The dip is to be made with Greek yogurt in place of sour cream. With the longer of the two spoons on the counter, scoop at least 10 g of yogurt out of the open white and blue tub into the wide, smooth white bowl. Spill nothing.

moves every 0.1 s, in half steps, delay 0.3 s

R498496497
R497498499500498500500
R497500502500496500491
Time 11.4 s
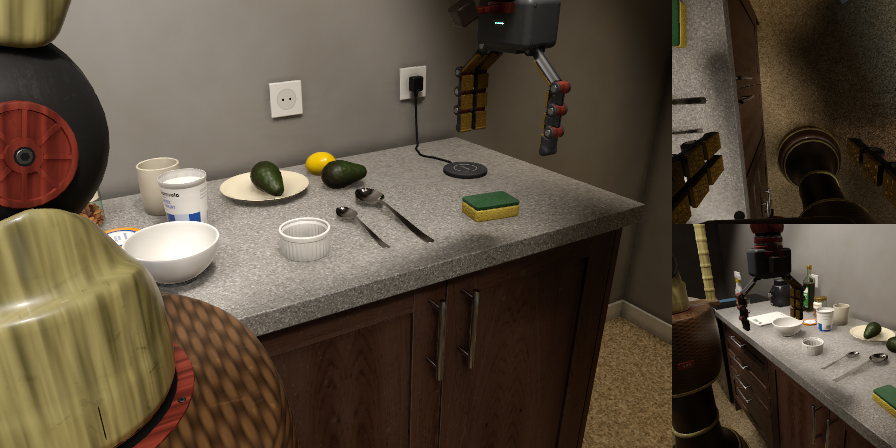C524 R554552433500600499545499411132e490429369

R492504513502490499500
R486510529502480499484
R479514544503472501500
R476516553504468499484
R474518554504466499500
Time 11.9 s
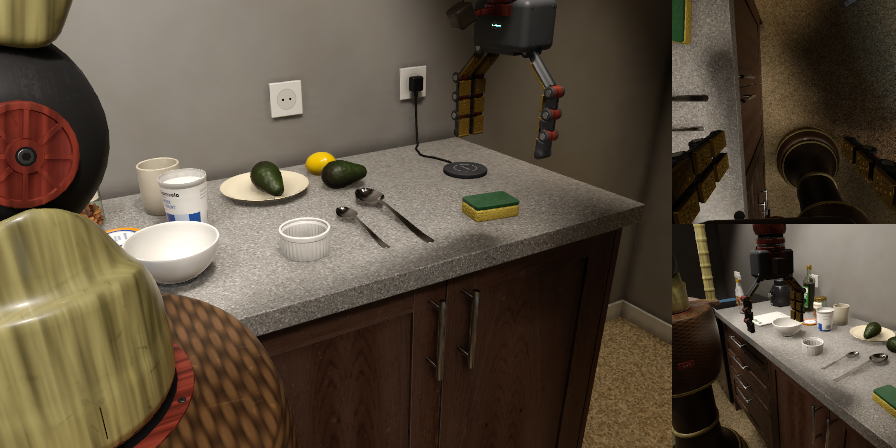C524 R553553435500600499549499413122e490429369

R474518554503464498484
R476518553503464498500
R476518553504464499485
R476518553504466499500
R474518554504466499483
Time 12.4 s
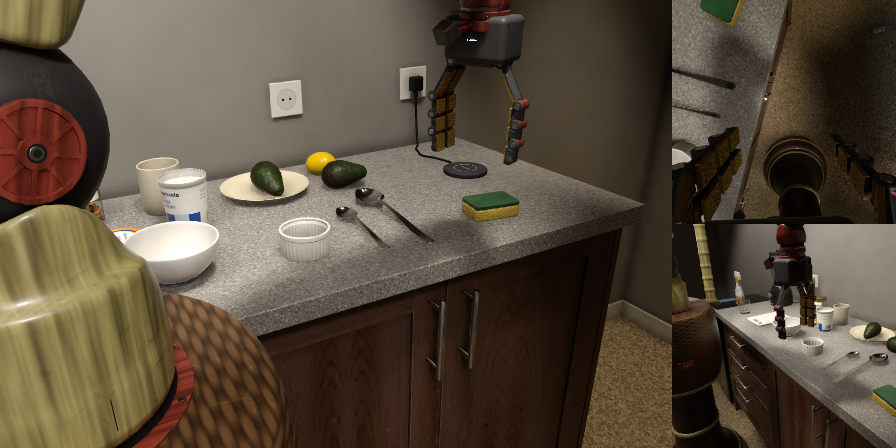C524 R546559451501600501575500434094e490434379

R474518554504464499500
R474520554504464499485
R476520553504466499500
R475522551504466499485
R475522551504466499500
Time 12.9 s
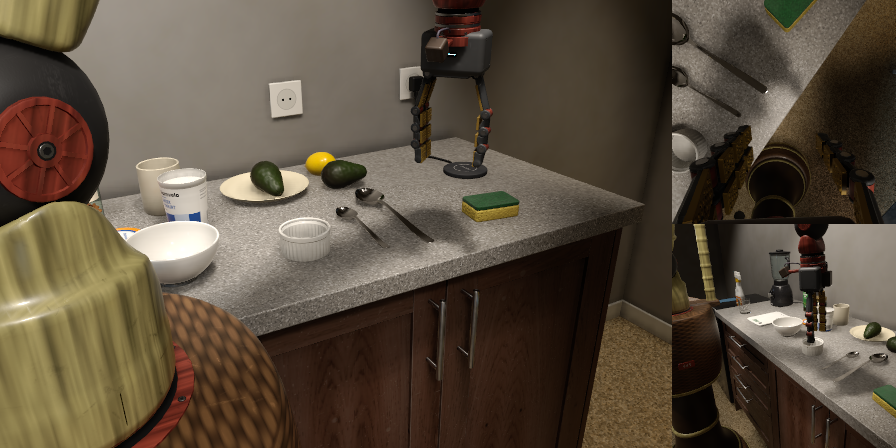C524 R540565466500600504592502461070e490440388

R475522551503464498485
R476524550503464498500
R476526550504464499492
R478528549504466499500
R478530549504466499500
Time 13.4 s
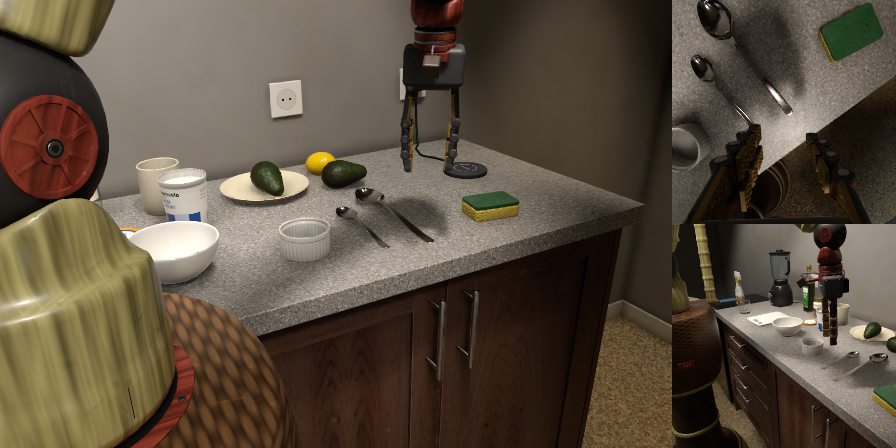C524 R534572480499600506600502492047e490447397

R477536545504466499500
R478538542504464499500
R480542538504466499500
R482544537506468498500
R484548530504474499500
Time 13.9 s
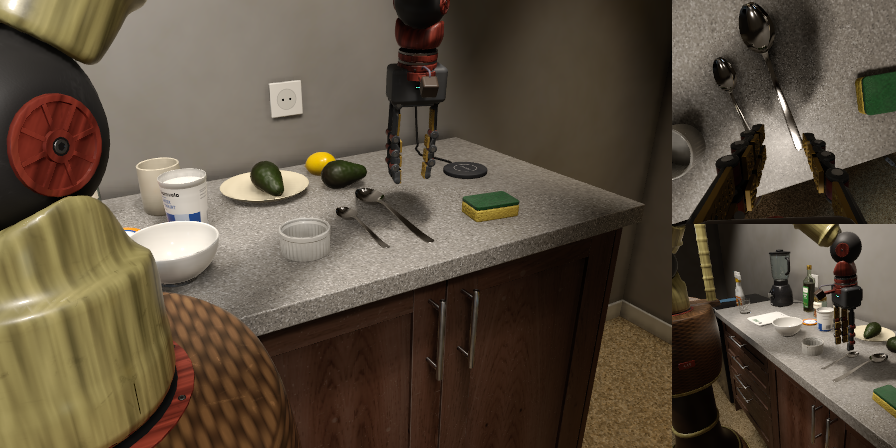C524 R529581493497600508597502523044e490457406

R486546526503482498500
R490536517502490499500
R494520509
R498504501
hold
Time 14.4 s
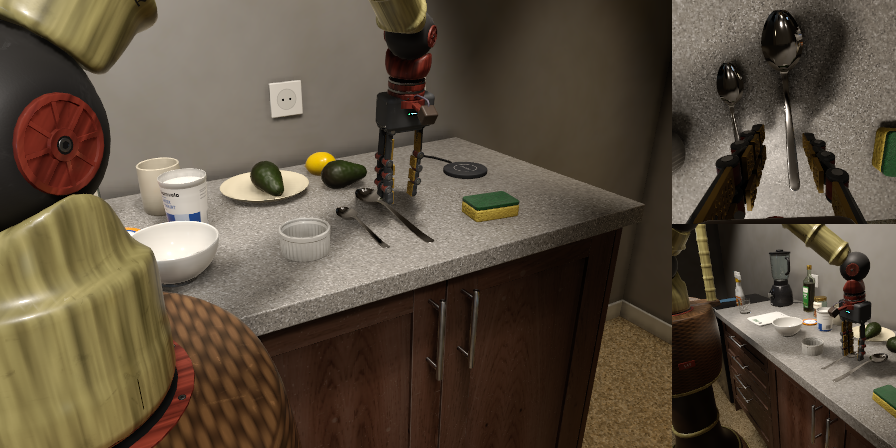C524 R525594501496600509591500542044e490468413

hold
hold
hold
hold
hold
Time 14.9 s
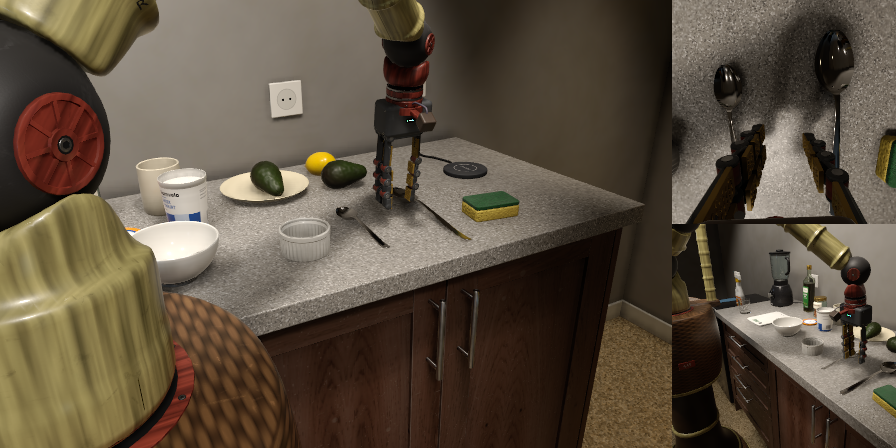C524 R525595502496599509591500542044e490468414

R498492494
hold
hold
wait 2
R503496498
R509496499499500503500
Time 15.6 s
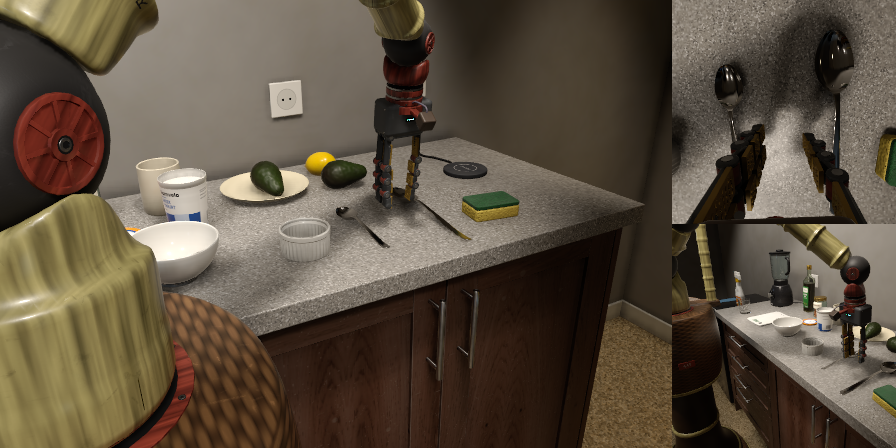C524 R525595501496599509591500542044e490468413

R526498499499500506500
R543502502496500508500
R559504505495500511500
R565506506495500511500
R562504506495500511500
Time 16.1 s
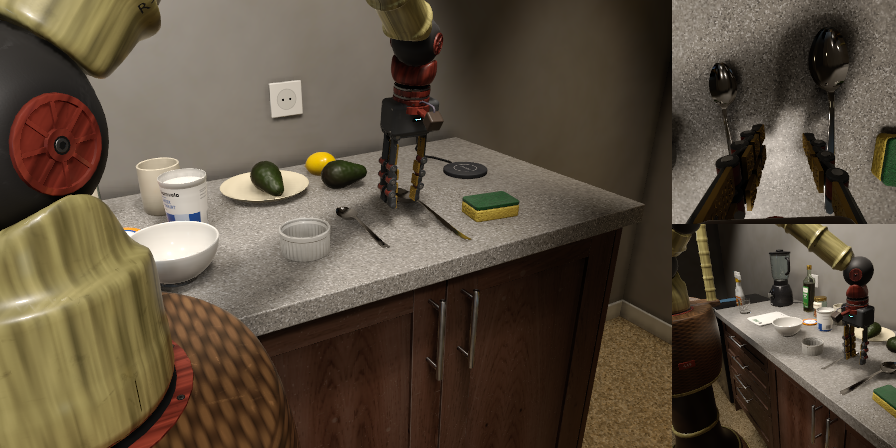C524 R530595502492599508591504542044e494472415

R551502504497502509497
R533500502499502506500
R515498497499500503500
hold
hold
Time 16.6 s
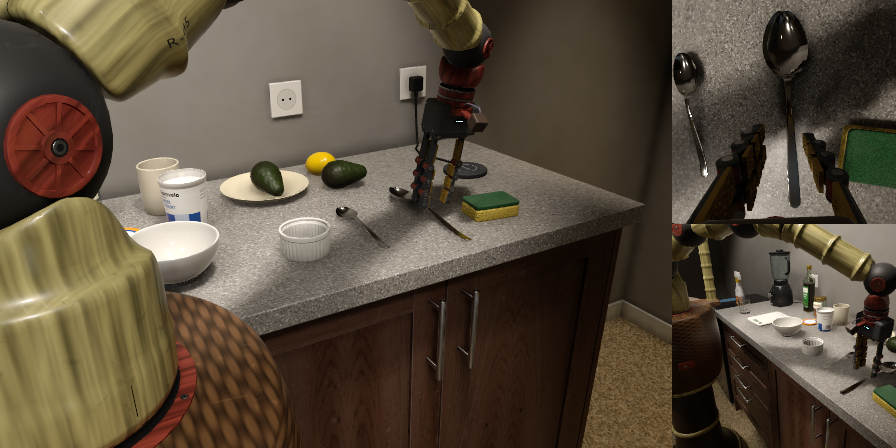C524 R544597504484599504590513541044e504485417

hold
R501496497
hold
hold
hold
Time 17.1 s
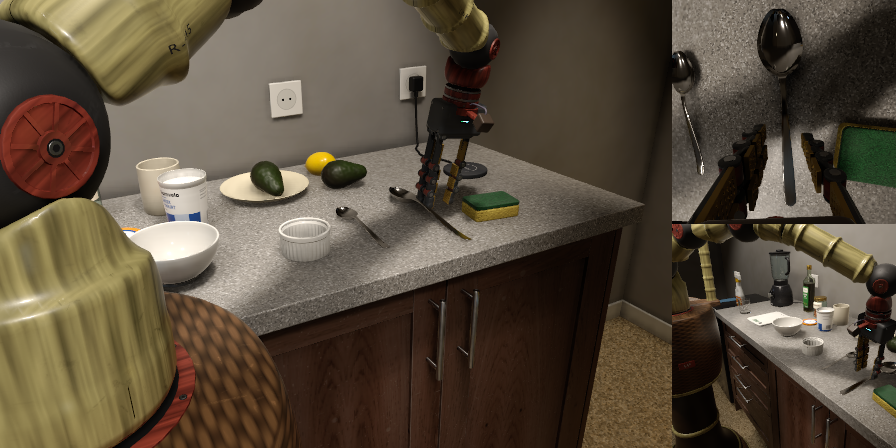C524 R545597504483598503590514541041e505488418

hold
hold
hold
R497496495
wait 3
R498500497
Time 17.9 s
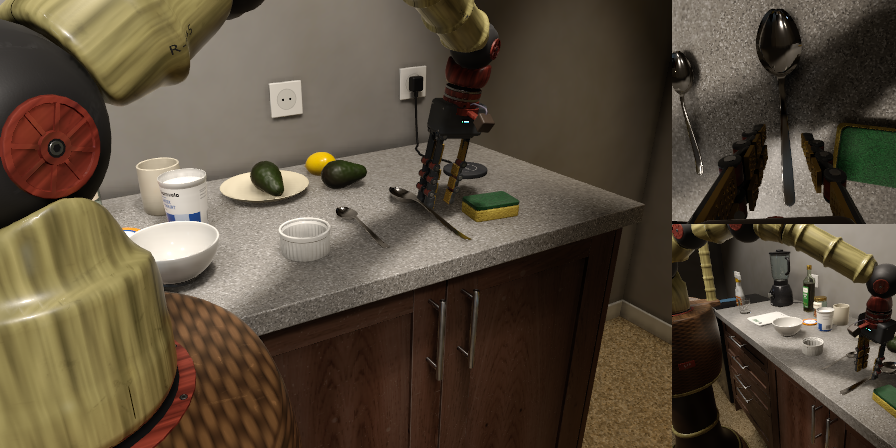C524 R545597504483598503590514541041e505488418

R498506497500500500496
R495520496500502500500
R495532496500502500489
R494536495
R497532495502500499488
R497520495
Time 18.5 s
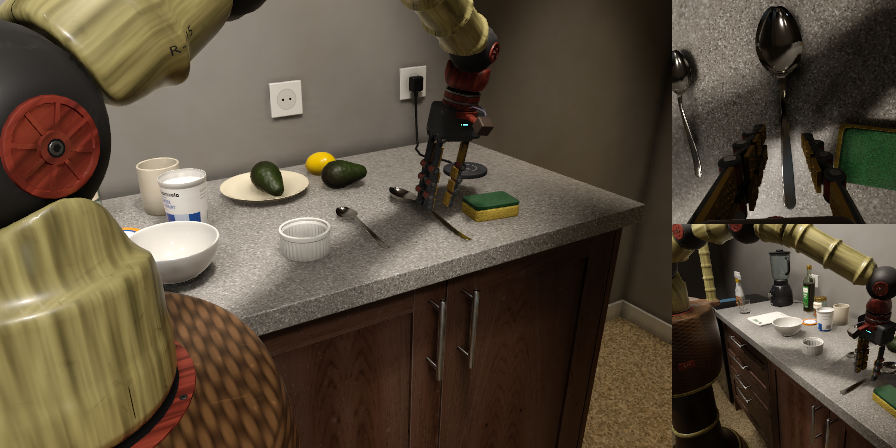C524 R545599504483598503590514541041e505489418

R497510495
R495510493498500501472
hold
hold
R492510491
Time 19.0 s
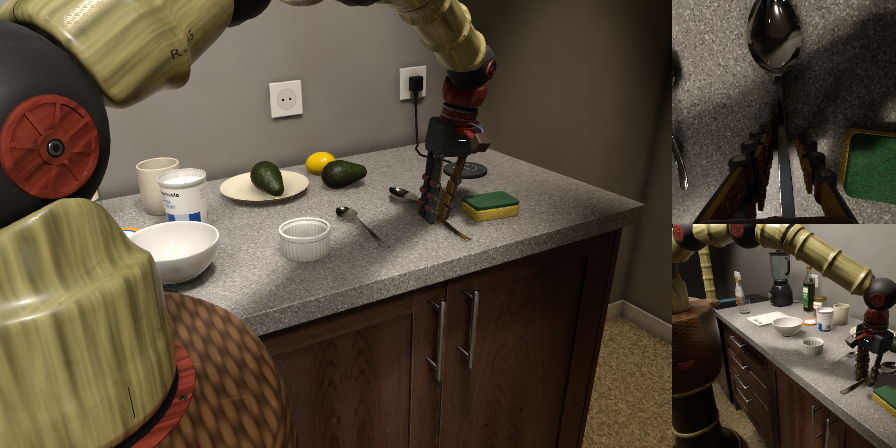C524 R544605504484599504590513541027e505493419

hold
hold
hold
hold
R493500493
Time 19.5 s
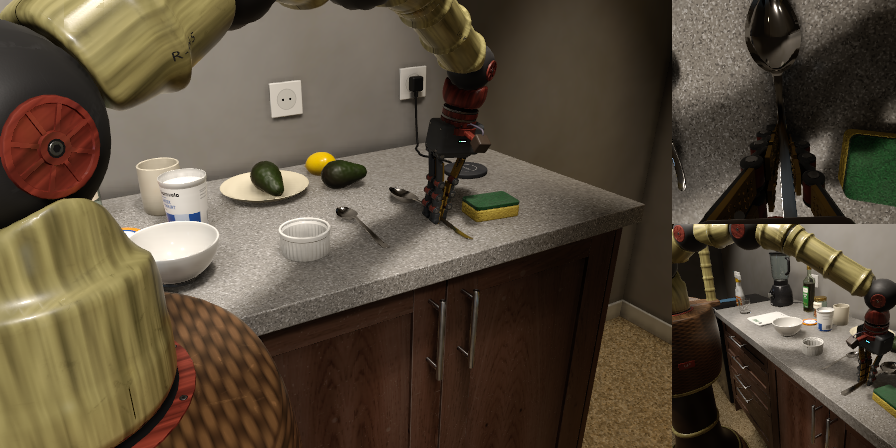C524 R544606504484599504590513541012e506493419

R489490491
R480462489
R473432489499500498500
R462406487495498493500
R447408483490496492500
R436414481486496490500
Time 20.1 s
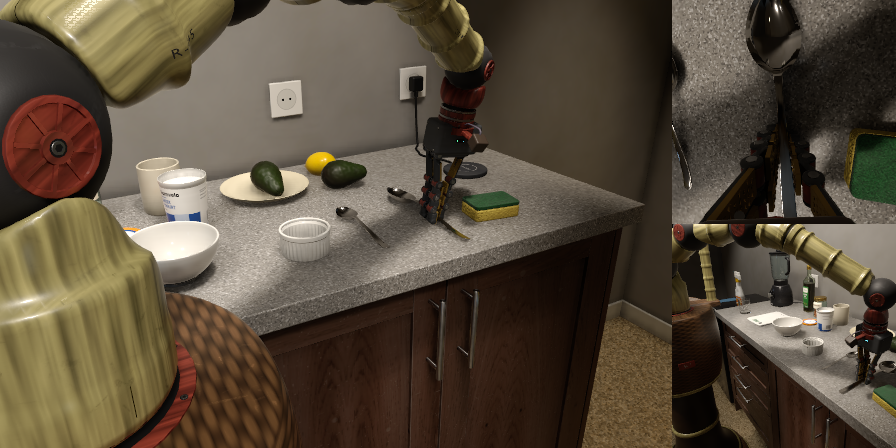C524 R542603504483599503590514540011e503486418

R430422483486496490500
R424430482487496487500
R420434479487496487500
R416438477485496489500
R415444478486498490500
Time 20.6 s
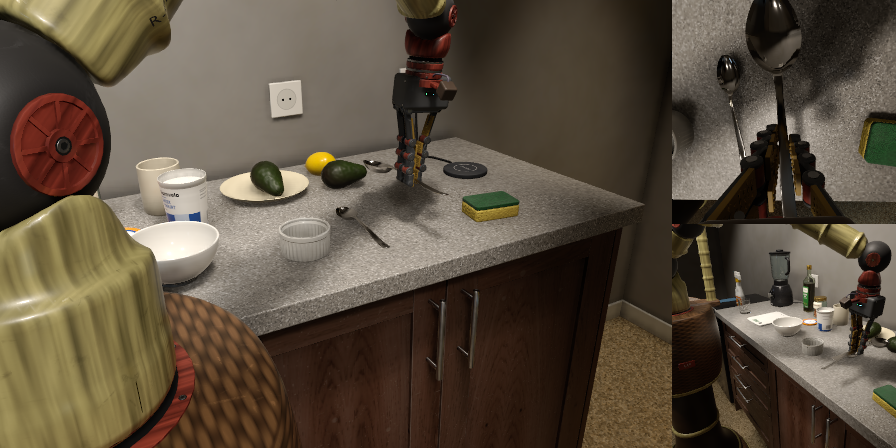C524 R528582500492600494590510542011e490468416

R413450480486498490500
R412452481485496489500
R410454479485496489500
R409456480488496489500
R408460478488496489500
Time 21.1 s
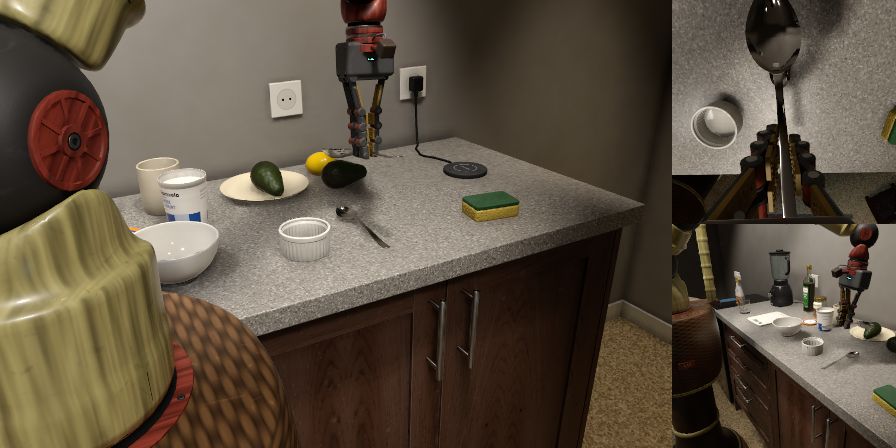C524 R506568495503598482590505543011e474456414

R409462480488496489500
R407464481485498489500
R407466481485498489500
R404472481486498490500
R406474480488496489500
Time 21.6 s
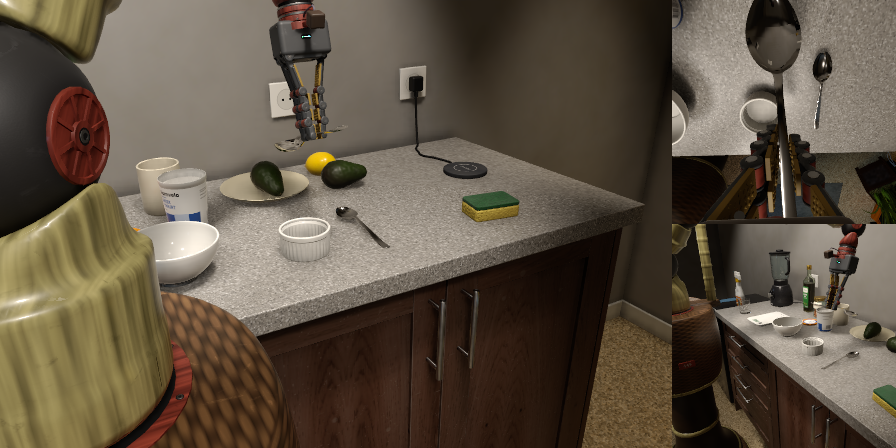C524 R483559491515595472588500547011e459451413

R404474481488496489500
R405476482488496489500
R405482482485498489500
R405486482485498489500
R408492483488496489500
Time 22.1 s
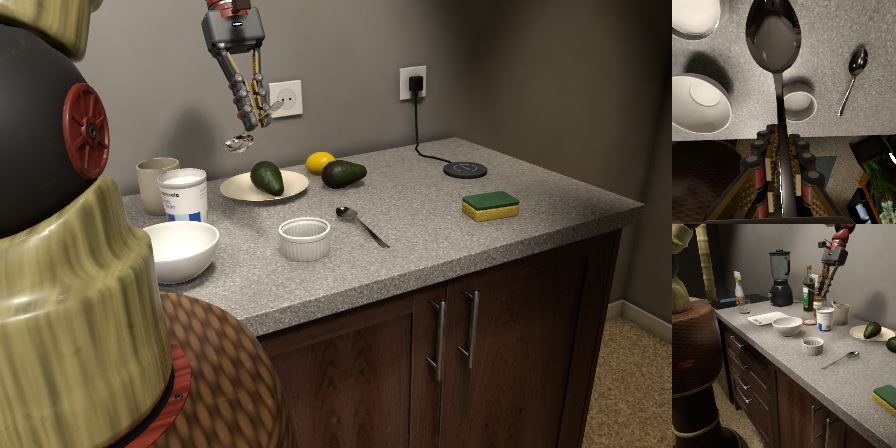C524 R459552487526588461587496549011e444452415

R417492484489496491500
R442494486491498494500
R470496492
hold
hold
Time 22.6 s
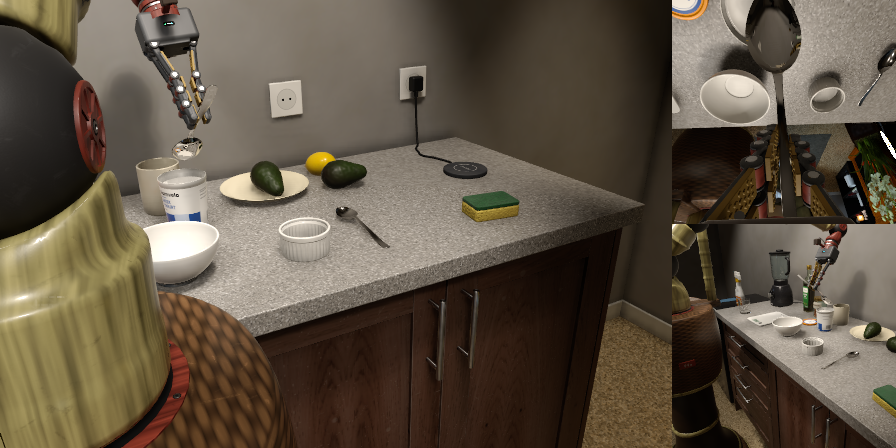C524 R436550484536580452585493553011e431459418

hold
hold
R500514500495500496500
R503532505490500492500
R501552509487500492500
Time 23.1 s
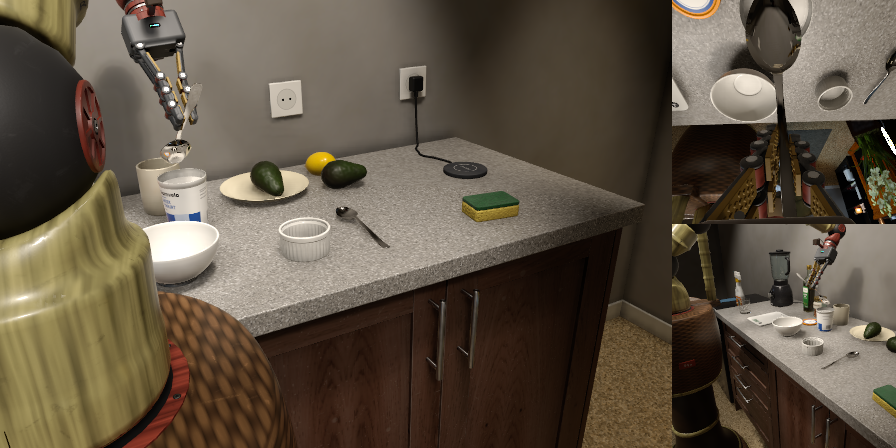C524 R435550484536580452585494553011e431459419

R495554511490500492500
R495554503494500495500
R498546497502498499500
R504528485513496505500
R510512476526496509500
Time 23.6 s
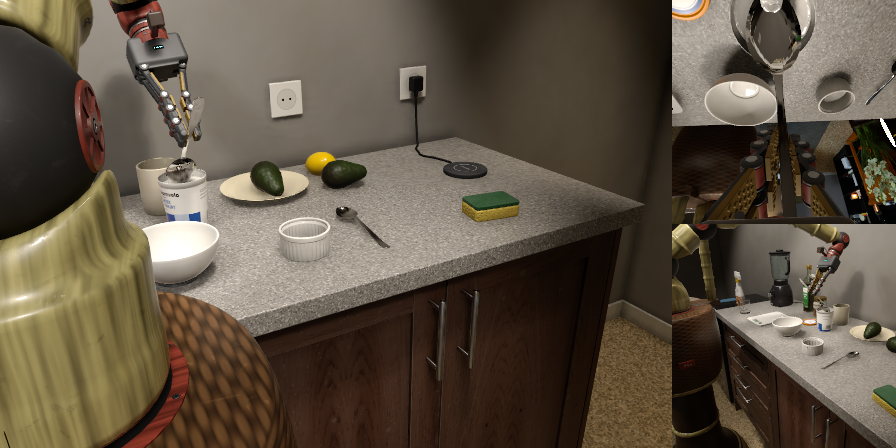C524 R434561486540573445585494553011e428474427

R514498471533496513500
R514494471537496516500
R512494475537496516500
R511496478537496516500
R510498479536498517500
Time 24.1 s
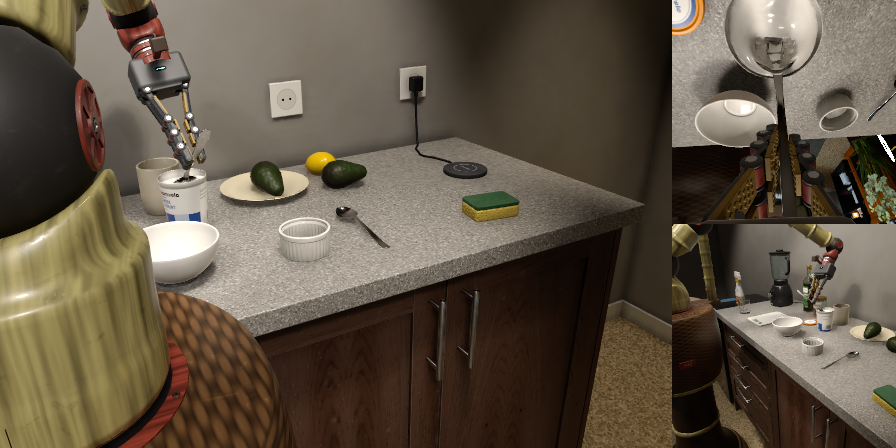C524 R437567482537584460583489554012e432456415

R509498482535500520500
R508498483534500521500
R507500485532500522500
R505504489534500521500
R504506492534500521500
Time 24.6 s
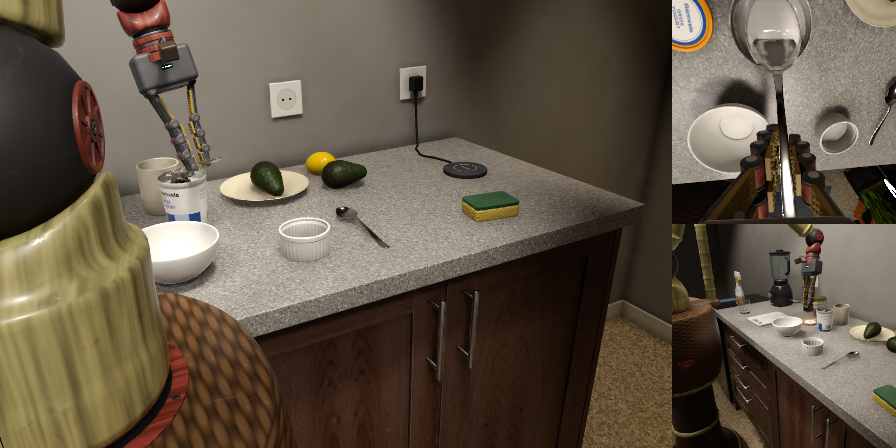C524 R440568477523597490584485552012e439438396

R503504493529500517500
R501504494522500514500
R499502498513500508500
R499498498
hold
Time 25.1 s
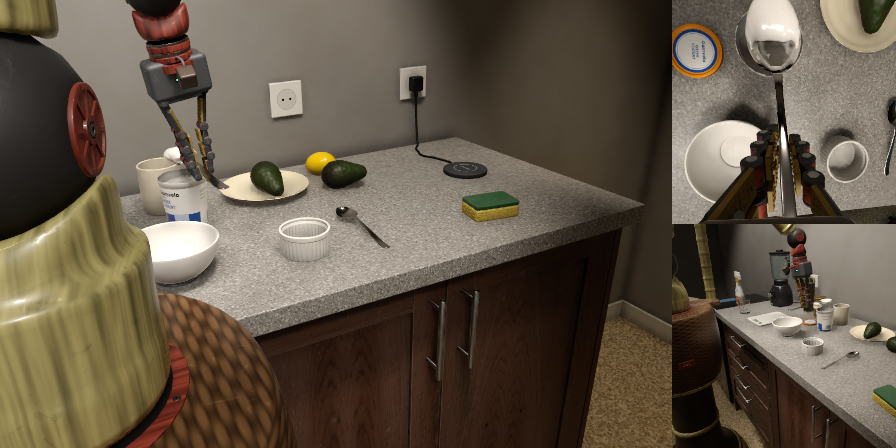C524 R441570475506598517587486548012e444431384

hold
hold
hold
hold
hold
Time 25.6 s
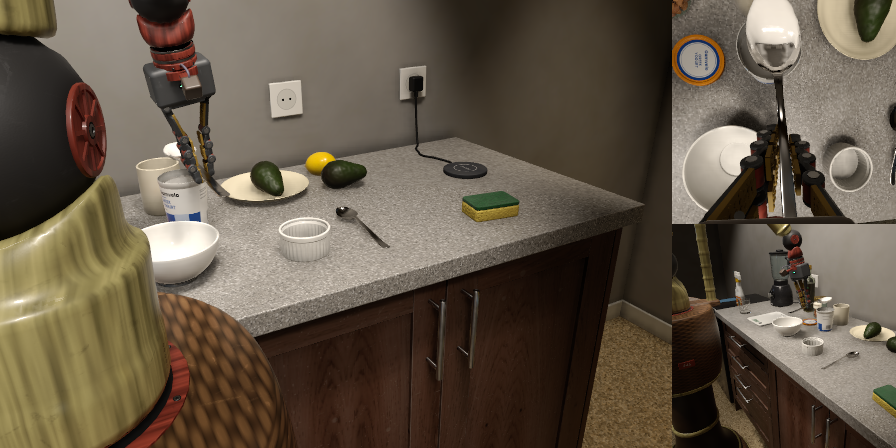C524 R441571475504598520587487548012e445431383

hold
hold
hold
hold
hold
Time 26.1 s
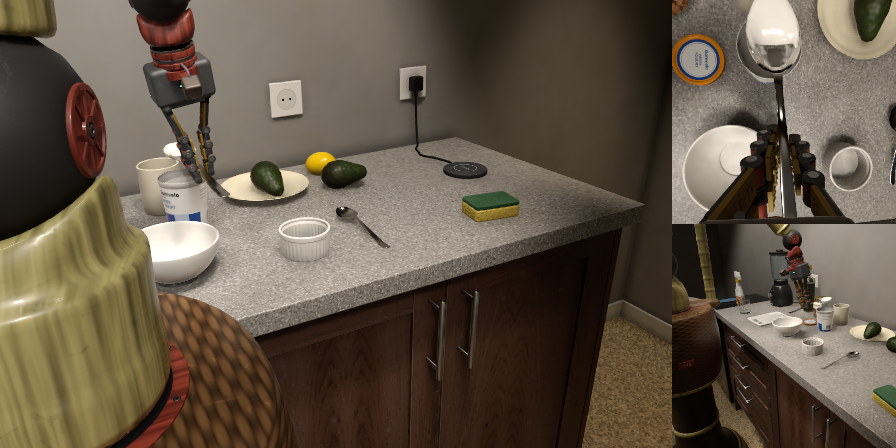C524 R441571475504598520587487548012e445431383

R499496496
R499496491
R500496478
R500496461500502500500
R503496440500504500500
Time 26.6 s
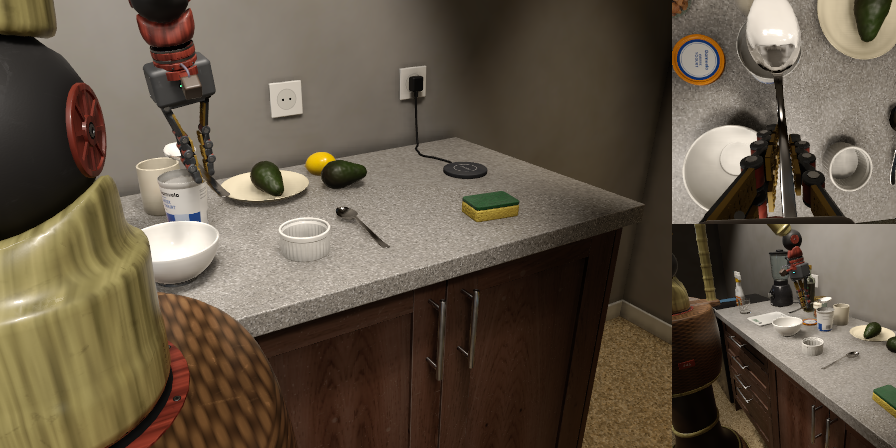C524 R441571475504598520587487548012e445431383

R506498423500504500500
R506498413500504500500
R507498411
R506498413499504498500
R506502413497504499500
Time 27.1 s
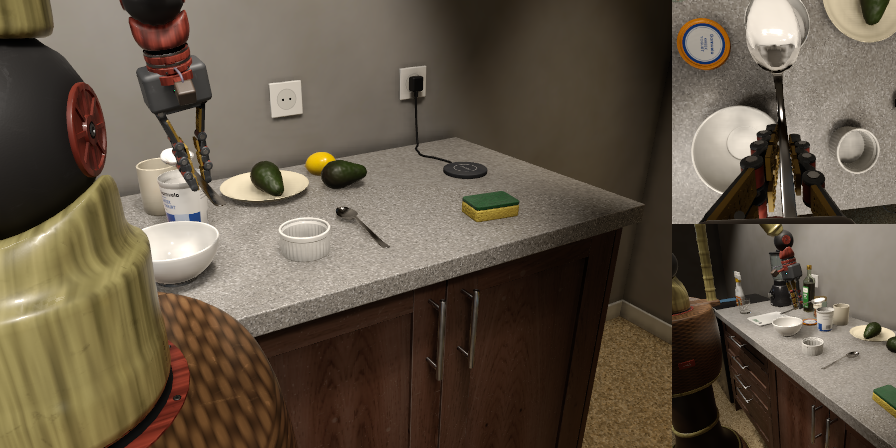C524 R442571465504598520588486546012e445428376

R506502413497504499500
R506502413498504501500
R505502412498504501500
R506504413497504499500
R504502425493506500500
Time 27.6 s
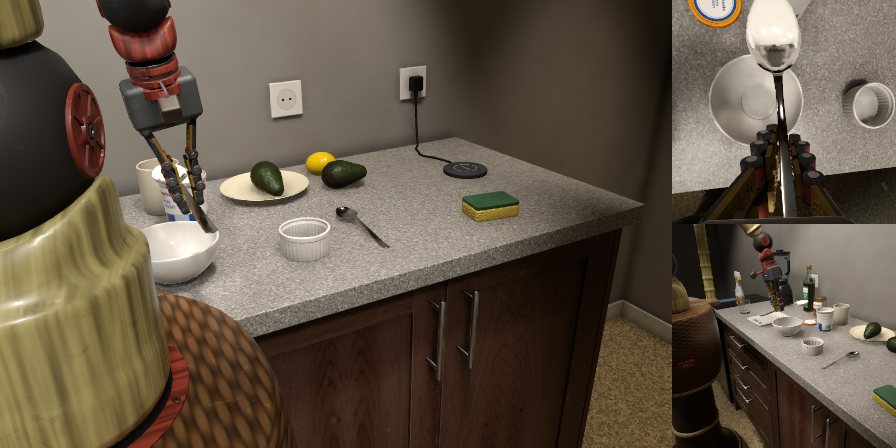C524 R444572440506598520589486543012e447422358

R500500440487506502500
R494498460479508505500
R493496478472508509500
R492496491468510510500
R491494497467510513500
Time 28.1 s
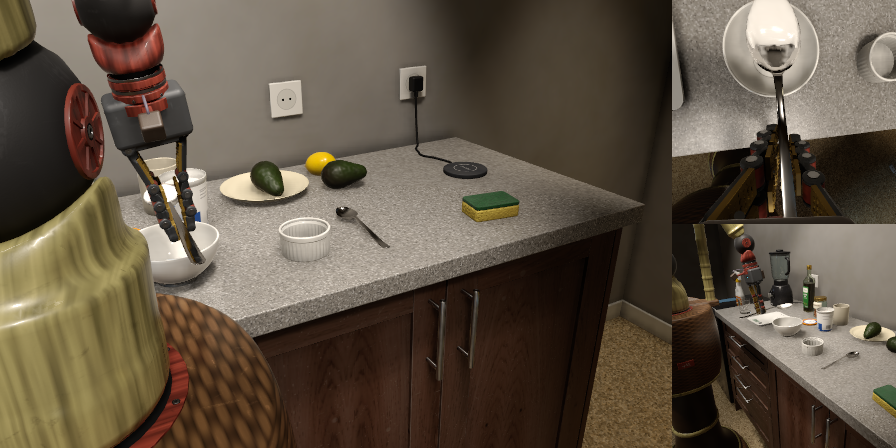C524 R445573421505599513591490539012e447420351

R491494497467510513500
R492492498469510514500
R493494500470510516500
R492494503470510516500
R495494506470510516500
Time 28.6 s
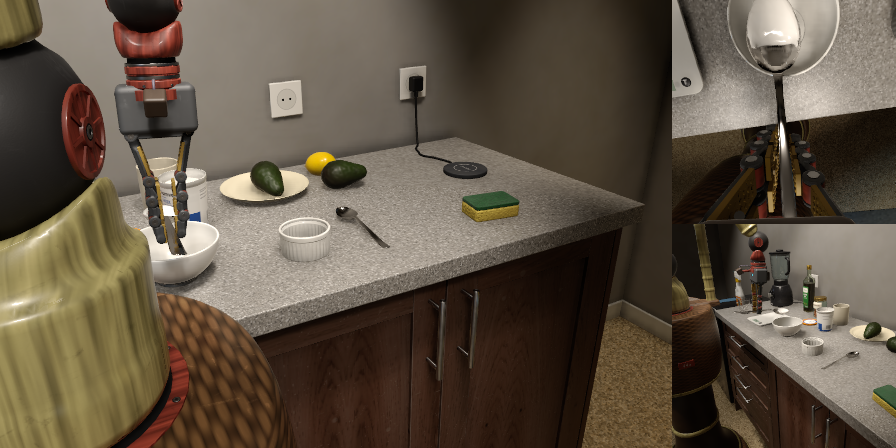C524 R443572420497599487594507533012e448421362

R496492508471512518500
R500490510469512519500
R501488512469510519500
R502490513472510519500
R503490515472512519500
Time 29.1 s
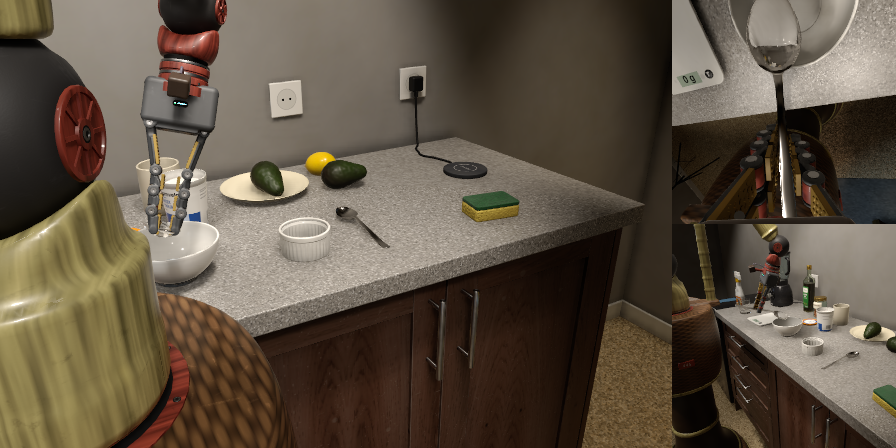C524 R441571422479589459594529517012e453430383

R506488515472512519500
R507488517470512520500
R508488519471510522500
R510490518473510524500
R512490518474512523500
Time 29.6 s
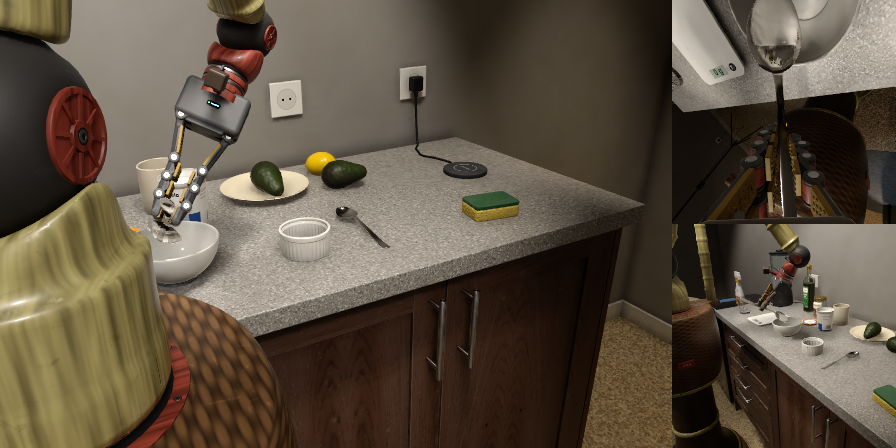C524 R442569426463572442589546500012e459439396

R514490517474512523500
R512492514478510520500
R509494513481508518500
R506494508486504512500
R502496503492502506500
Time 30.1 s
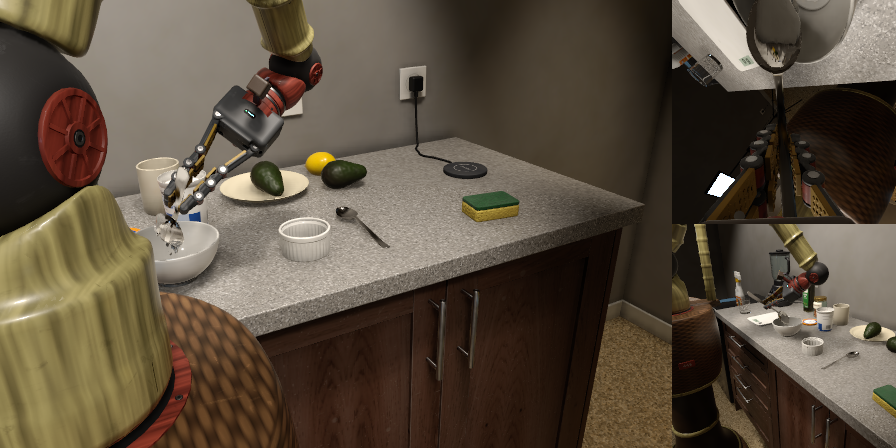C524 R446567432443545431576560476012e470457412

R499496498497502502500
hold
hold
hold
hold
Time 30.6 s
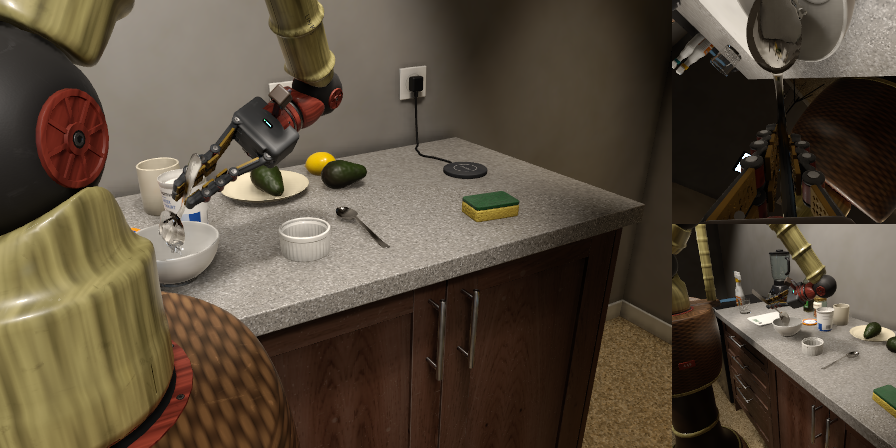C524 R447566434438534430570563468012e473462416

hold
hold
hold
hold
hold
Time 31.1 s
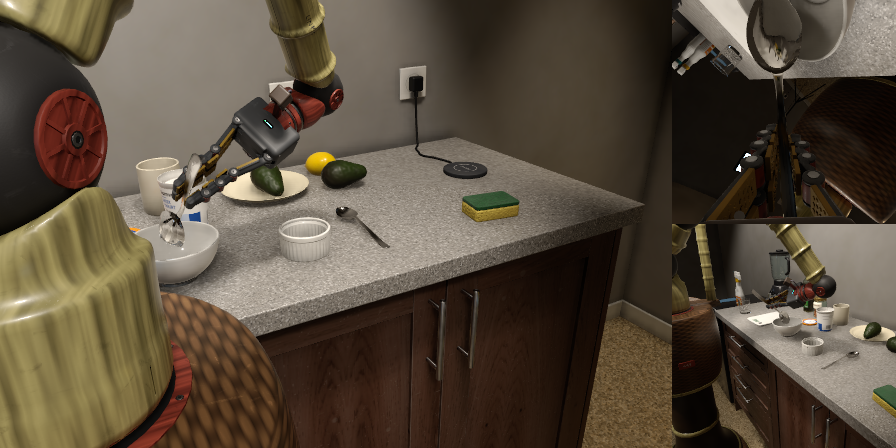C524 R447566434438534430570563468011e473462416

R501498497
hold
hold
R499496496
hold
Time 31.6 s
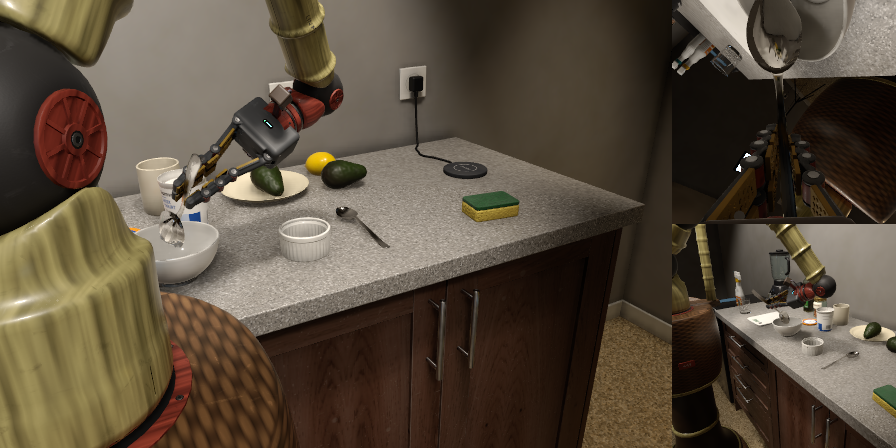C524 R447566434438534430571563468011e473463416

hold
hold
hold
hold
hold
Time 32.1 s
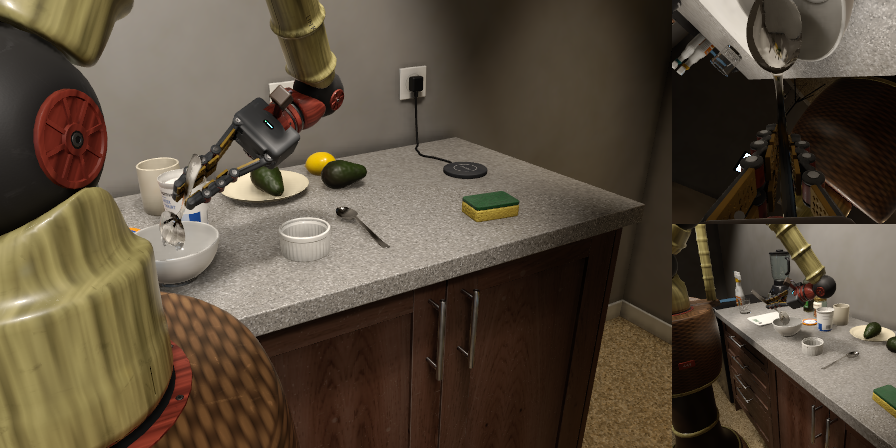C524 R447566434438534430571563468011e473463416

hold
hold
hold
hold
hold
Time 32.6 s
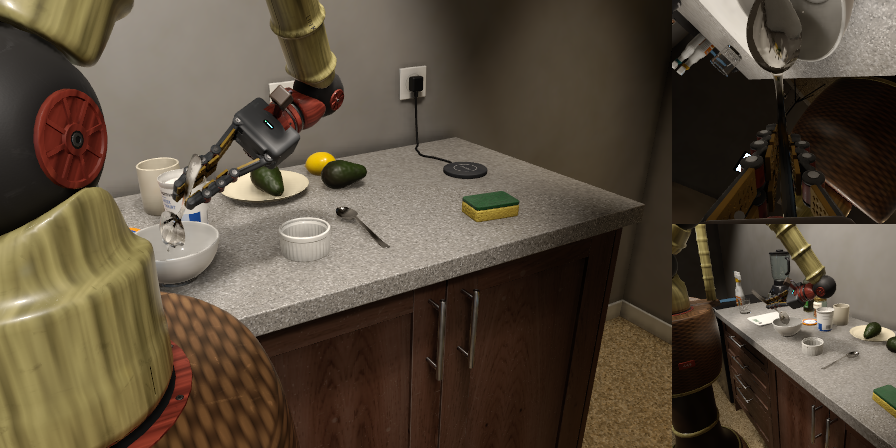C524 R447566434438534430571563468011e473463416

hold
hold
hold
hold
hold
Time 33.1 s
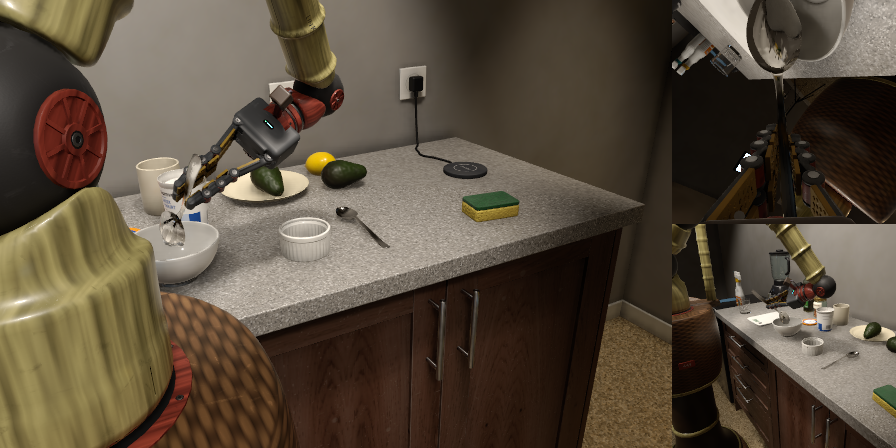C524 R447566434438534430571563468011e473463416

hold
hold
hold
hold
hold
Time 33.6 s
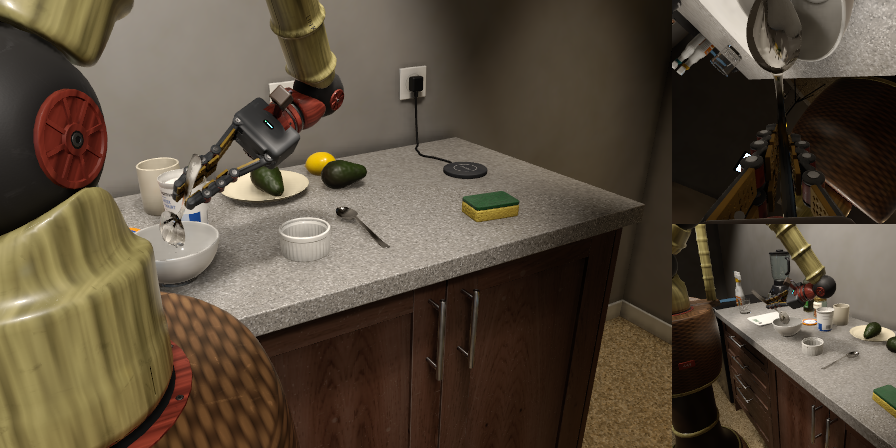C524 R447566434438534430571563468011e473463416

hold
hold
hold
hold
R496496498503500498500
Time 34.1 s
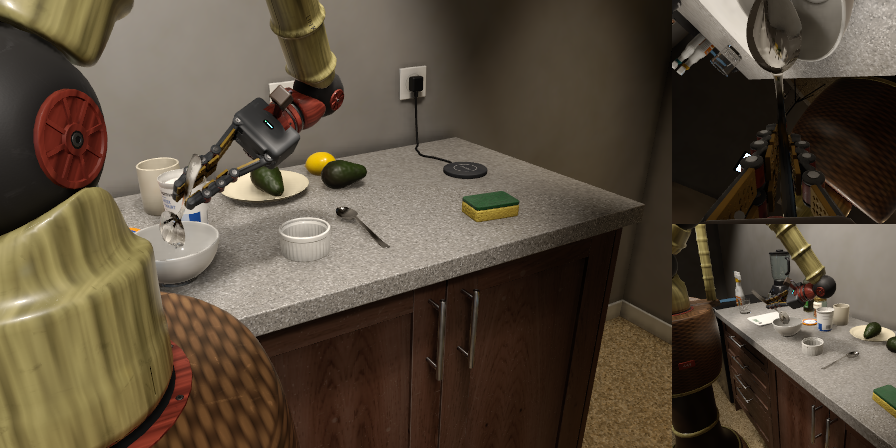C524 R447566434438534430570563468011e473463416

R493498497505498494500
R487498495509498484500
R479502495513496477500
R475504495518496470500
R474508494520496469500
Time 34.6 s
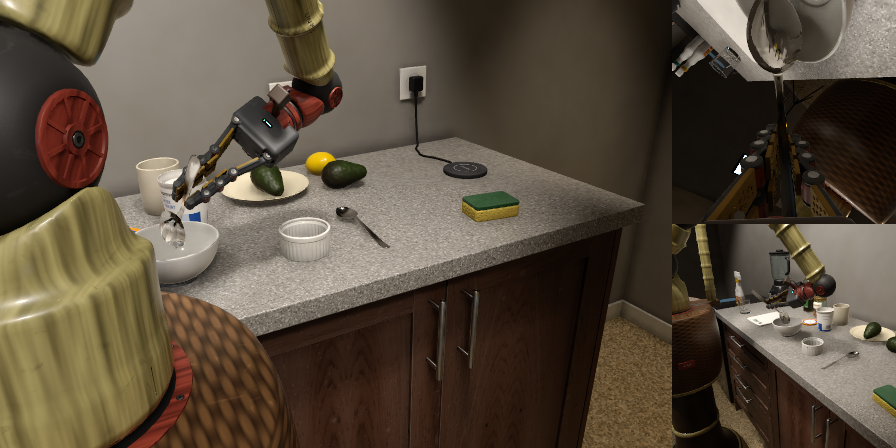C524 R447567434439537430573562470011e471460414

R475510493520496469500
R477512491519496468500
R477516491519496468500
R478518489519496468500
R477518487520494469500
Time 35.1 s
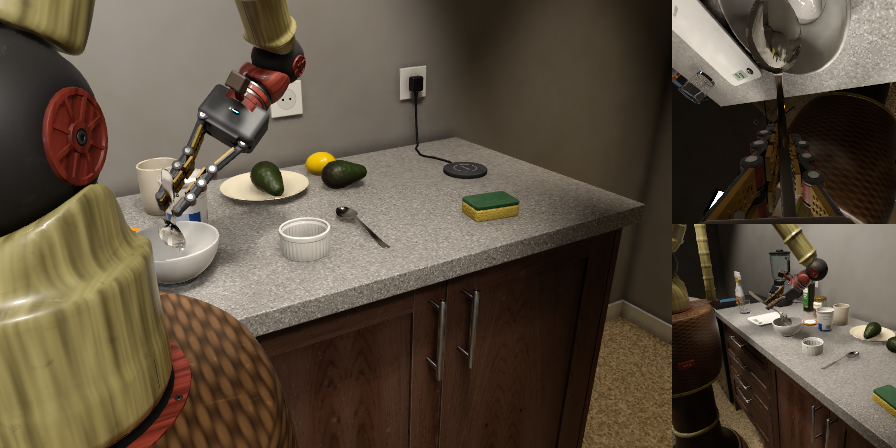C524 R441570433455562436588544481011e460447406

R478520489520494469500
R479522488519496468500
R481524486519496468500
R483526485519496468500
R483528485520496469500
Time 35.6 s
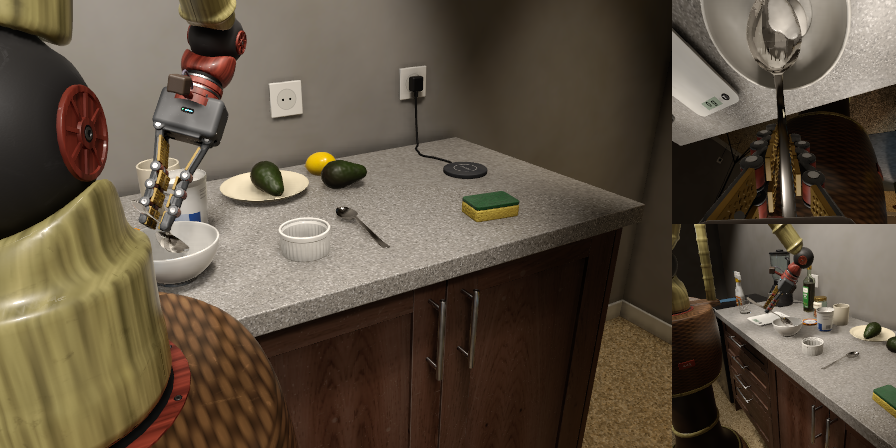C524 R435576431478581446598520491011e449439397

R484528487520496469500
R487526487518496473500
R490524492512496482500
R495522493506498491500
R499512498502500496500
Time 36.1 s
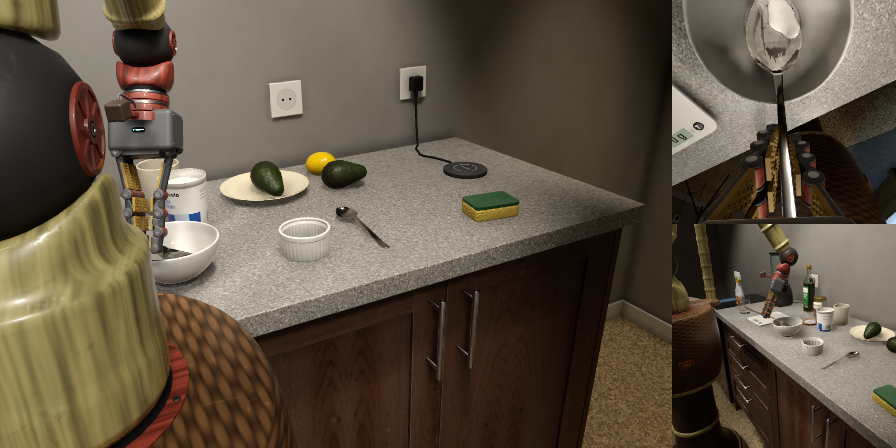C524 R431584428505592461600492495011e438436391

R501504497
R499498498502500499500
hold
R498496497
hold
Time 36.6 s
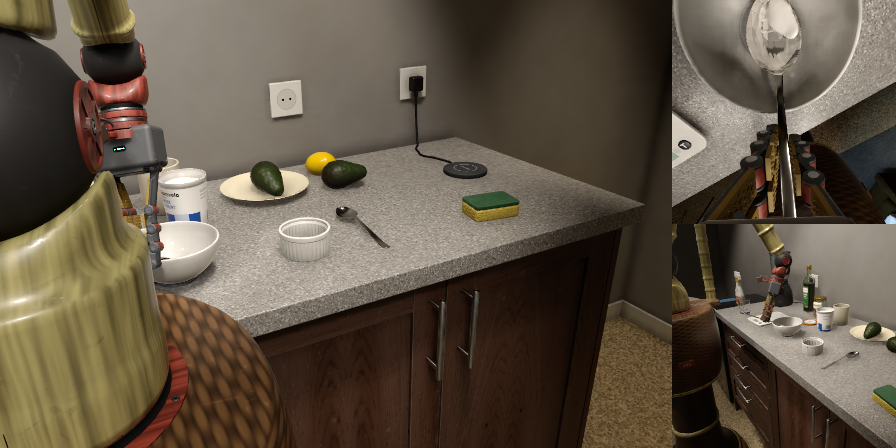C524 R430588428512593464599486496012e435438392

hold
R501498497500500500524
hold
hold
hold
